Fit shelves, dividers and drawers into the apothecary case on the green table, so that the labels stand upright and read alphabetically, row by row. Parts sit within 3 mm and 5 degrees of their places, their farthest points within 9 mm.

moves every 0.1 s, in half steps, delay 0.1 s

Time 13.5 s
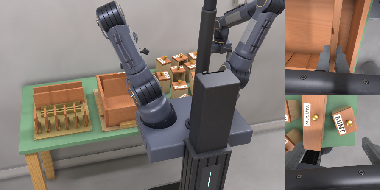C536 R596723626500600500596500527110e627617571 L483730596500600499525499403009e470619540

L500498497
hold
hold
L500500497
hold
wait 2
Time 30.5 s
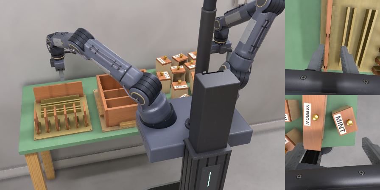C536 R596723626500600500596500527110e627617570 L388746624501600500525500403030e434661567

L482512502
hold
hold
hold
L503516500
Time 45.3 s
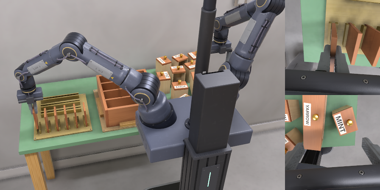C536 R596723626500600500596500527110e627617571 L368751562500600500597500526008e431652543

L519390512
L541408530
L562428548
L580456564
L587480568
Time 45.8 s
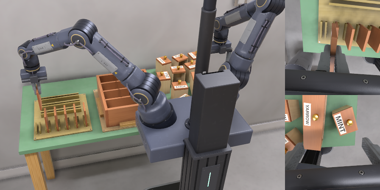C536 R596723626500600500596500527110e627617571 L377727570500600500597500526008e442638542

L590494571
L588498570
L591498572
L591498572
L588498570
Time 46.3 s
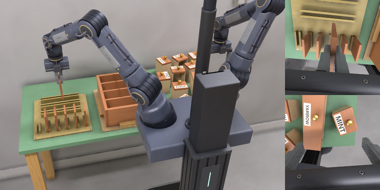C536 R596723626500600500596500527110e627617571 L400726589500600500597500526008e452630545

L588498570
L590498571
L590498571500502500500e510496518
L588498570
L590498571
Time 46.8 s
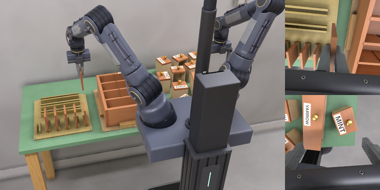C536 R596723626500600500596500527110e627617571 L422726608500600500597500525008e457627550

L591498572501500499500
L588498570
L588498570
L590500571
L583504567
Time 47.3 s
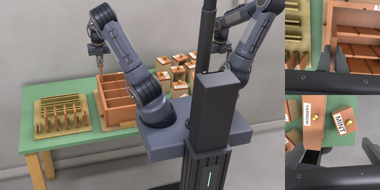C536 R596723626500600500596500527110e627617571 L446726628500600500597500525008e460628560

L574508559
L556516542
L536520526
L516514512
hold
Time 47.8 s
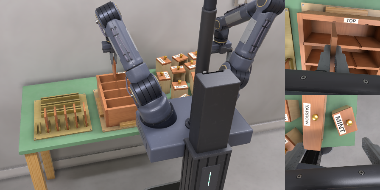C536 R596723626500600500596500527110e627617571 L460730640500600500597500525008e464632571

hold
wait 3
L498498496
hold
hold
hold
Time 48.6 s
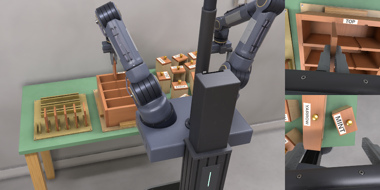C536 R596723626500600500596500527110e627617571 L460730640500600500597500525008e464632572

L500510500
L500520500
L500524497
L500518497
L500516497
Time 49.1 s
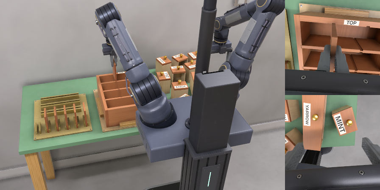C536 R596723626500600500596500527110e627617571 L460734640500600500597500525008e464633573

L500514497
L500510497
hold
hold
hold
L501524499
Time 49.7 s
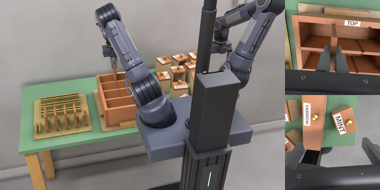C536 R596723626500600500596500527110e627617571 L460736640500600501597500525008e463634574

L501546499
L501564499
L500570497
L500574497
L500570497
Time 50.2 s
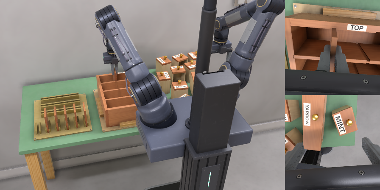C536 R596723626500600500596500527110e627617571 L460749640500600500597500525008e462638579

L500556497
L500538497
L500528497
L501522499
L501514499
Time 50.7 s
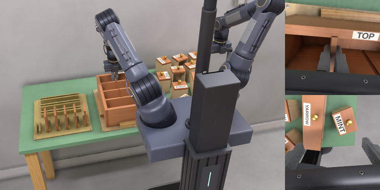C536 R596723626500600500596500527110e627617571 L460760640500600500597500525008e461644585

hold
hold
L500504497
L500500497500500500520
hold
hold
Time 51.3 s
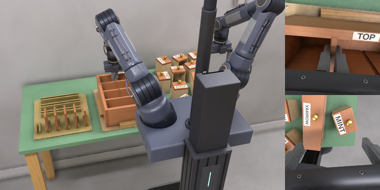C536 R596723626500600500596500527110e627617571 L460760640500600500597500525008e461645585

hold
hold
hold
L501494499
L501476499
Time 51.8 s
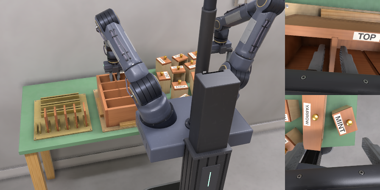C536 R596723626500600500596500527110e627617571 L460760640500600500597500525028e461645586

L500452497
L493426493
L483416484
L458436460
L433464437
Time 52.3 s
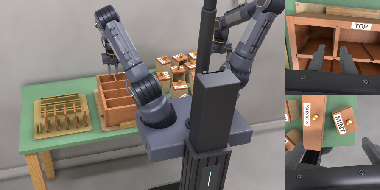C536 R596723626500600500596500527110e627617571 L457745638500600501597500525028e462638578

L420488425
L416498423
L417502422
L418502423
L418502423
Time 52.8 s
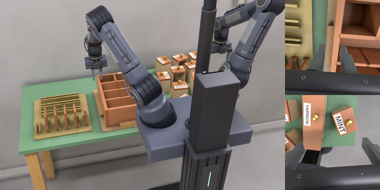C536 R596723626500600500596500527110e627617571 L437743619500600501597500525028e456633563

L416502420e474502451
L417502422
L418502423
L419500426
L416502423
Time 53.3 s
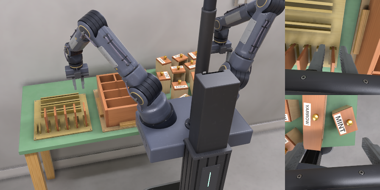C536 R596723626500600500596500527110e627618571 L415744598500600501597500525028e450633551

L418502423
L418502423
L418502423
L418502423
L420504425
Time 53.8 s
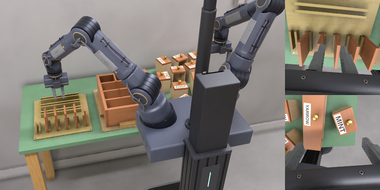C536 R596723626500600500596500527110e627618571 L394745578500600500597500525028e445636544

L429508433
L447514448
L469518468
L487514485
hold
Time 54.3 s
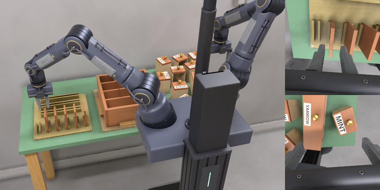C536 R596723626500600500596500527110e627618571 L379748565500600500597499525028e438643540

hold
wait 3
L503496500
hold
hold
hold
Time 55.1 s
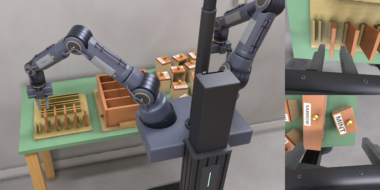C536 R596723626500600500596500527110e627618571 L379748565500600500597500525028e437643540

L504516498
L504534498
L503546497
L501546499
L501542499
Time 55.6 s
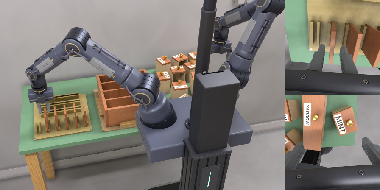C536 R596723626500600500596500527110e627618571 L379756565500600500597500525028e435646541

L501534499
L503518497
L501504499
hold
L501498499500500500472
hold
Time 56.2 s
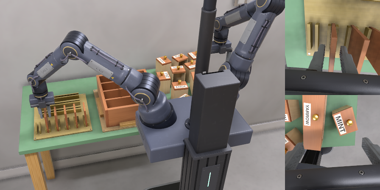C536 R596723626500600500596500527110e627618571 L379762565500600500597500525028e433650542

hold
hold
hold
hold
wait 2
L503476500
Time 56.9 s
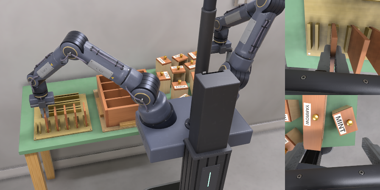C536 R596723626500600500596500527110e627618571 L379762565500600500597500525008e433650542

L503450500
L503422497
L504402498
L510392504
L519390512
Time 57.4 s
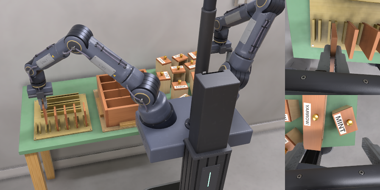C536 R596723625500600500596500527110e627618571 L380745565500600500597500525008e438643540

L539408529
L561426543
L578458557
L585480561
L590494565
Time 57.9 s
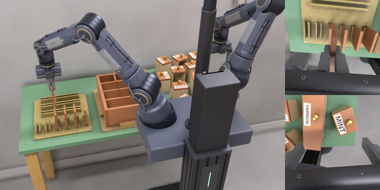C536 R596723626500600500596500527110e627618571 L393727576500600500597500525008e450631539

L591496567
L593498568
L593498568
L590500565
L591498567
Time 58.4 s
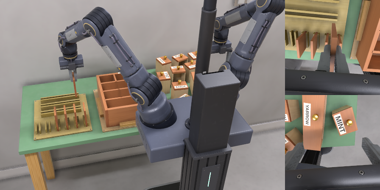C536 R596723626500600500596500527110e627618571 L416726594500600500597500525008e457626541

L591498567e503500520
L590498565
L590498565
L591498567
L591500567
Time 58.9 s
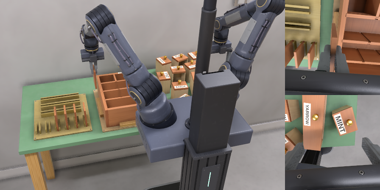C536 R596723626500600500596500527110e627617571 L439726612500600500597500525008e459626547

L590498565
L588498567
L590498568
L591500567
L590500565
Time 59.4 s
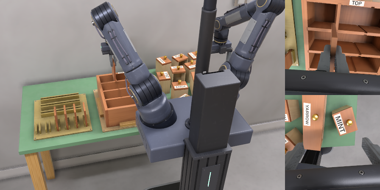C536 R596723626500600500596500527110e627617571 L463726630500600500597500525008e462628561

L582504561
L574508556
L556516539
L533520523
L516514509
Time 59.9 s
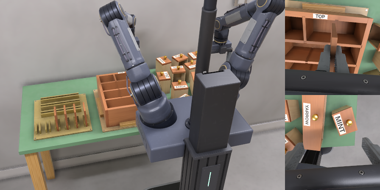C536 R596723626500600500596500527110e627617571 L481729644500600500597500525008e468633576

hold
hold
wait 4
L497500497
hold
hold
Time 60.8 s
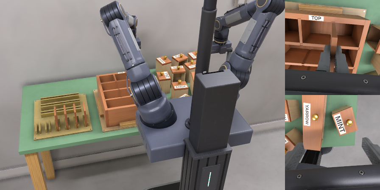C536 R596723626500600500596500527110e627617571 L482730645500600500597500525008e468634578

hold
L500510500
L500520500
L499522499
L500518497
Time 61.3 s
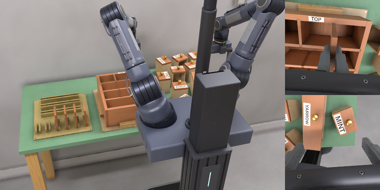C536 R596723626500600500596500527110e627617571 L482733646500600500597500525008e468635579

L500516497e493510507
L500516497e492510509
L499510499
hold
hold
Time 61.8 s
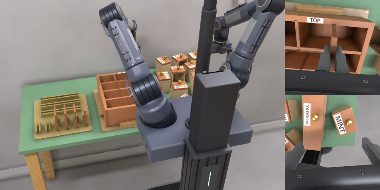C536 R596723626500600500596500527110e627617571 L482737646500600500597500525008e467636580

L500500497
L500504497
L500520497
L500540497
L499558499
L500570497
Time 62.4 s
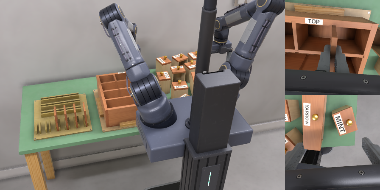C536 R596723626500600500596500527110e627617571 L482742646500600500597500525008e467638582

L500572497
L500568497
L500552497
L500536497
L500526497
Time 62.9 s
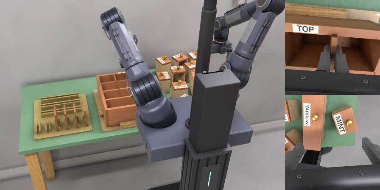C536 R596723626500600500596500527110e627617571 L482758646500600500597500525008e467645590

L500520497
L499512499
hold
hold
hold
L499500499
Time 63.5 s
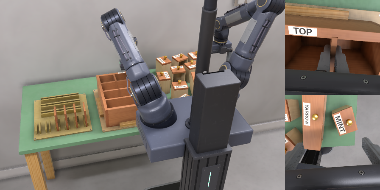C536 R596723625500600500596500527110e627617571 L482760646500600500597500525008e467647591

hold
hold
hold
L500498497
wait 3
L500498497500500500520
hold
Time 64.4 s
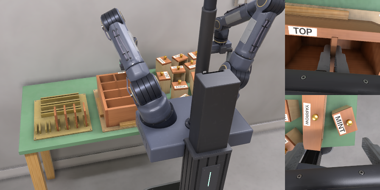C536 R596723626500600500596500527110e627617571 L482760646500600500597500525008e467647591

hold
hold
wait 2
L500496500
L500480500
L499458499
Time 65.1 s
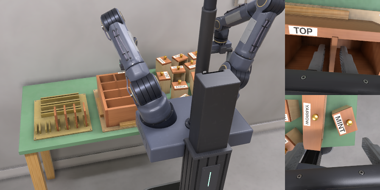C536 R596723626500600500596500527110e627617571 L482760645500600500597500525028e467647591

L497430494
L488416486
L459434464
L432464441
L414486428
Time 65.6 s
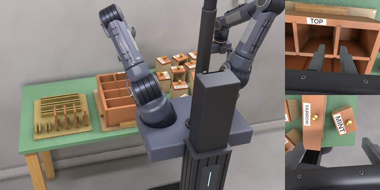C536 R596723626500600500596500527110e627617571 L478744643500600501597500525028e465638581

L413496426
L417502427
L417502427
L414502428
L414502428
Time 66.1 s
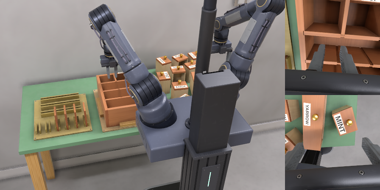C536 R596723626500600500596500527110e627617571 L456743624500600500597500525028e458632565

L414502425
L414500425
L417500427
L416502429
L414502428
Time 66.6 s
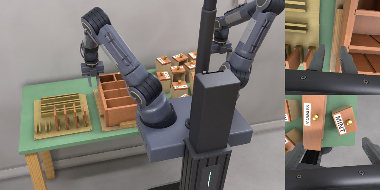C536 R596723626500600500596500527110e627617571 L434744605500600500597500525028e453630552

L416502429e480506462
L416502426
L416502426
L414500425
L417502427
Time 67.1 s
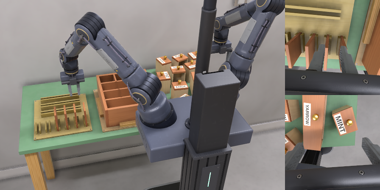C536 R596723626500600500596500527110e627617571 L412745586500600500597500525028e449632542

L422504432
L429508438
L446514452
L469518471
L487512488
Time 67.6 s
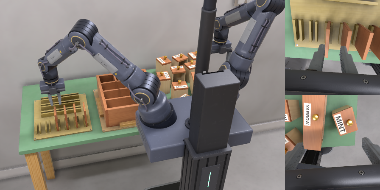C536 R596723626500600500596500527110e627617571 L392747569501600500597499525028e443637537

hold
hold
hold
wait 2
L506498500
hold
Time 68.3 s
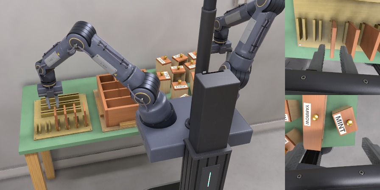C536 R596723626500600500596500527110e627617571 L391748568500600500597500525028e441638537

hold
hold
L501516499
L501534499
L501546499
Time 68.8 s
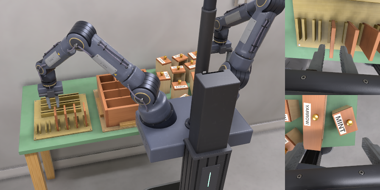C536 R596723626500600500596500527110e627617571 L391749568500600500597500525028e441639538

L501546499
L503542497
L503534497
L501518499
L501506499
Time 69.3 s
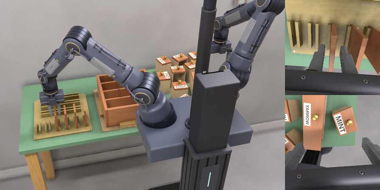C536 R596723626500600500596500527110e627617571 L391761568500600500597500525028e436645540

hold
L501498499500500500472
hold
hold
hold
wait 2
